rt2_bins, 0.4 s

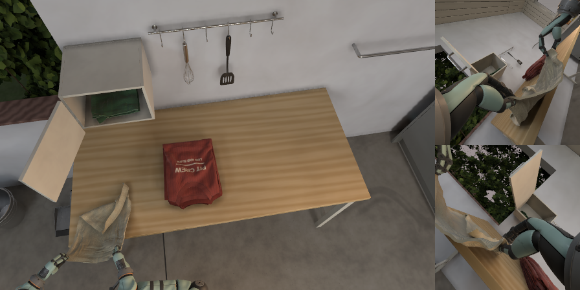R 430 -47 892, 65 17 -74, 72 19 67, 0, tips 13 35 103, 19 46 105, 7 45 105. L 429 189 892, 53 -47 -71, -53 47 -71, 0, tips 14 -37 103, 19 -45 105, 3 -45 105. Base. Camera 152 -459 2335, 46 -7 -89, -15 -99 0

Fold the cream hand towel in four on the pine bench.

0 130 128 127 128 128 128 255 128 128 128 128 128 128 128 128 128 130 128 127 128 128 128 255 128 128 128 128 128 128 128 128 128 129 128 128
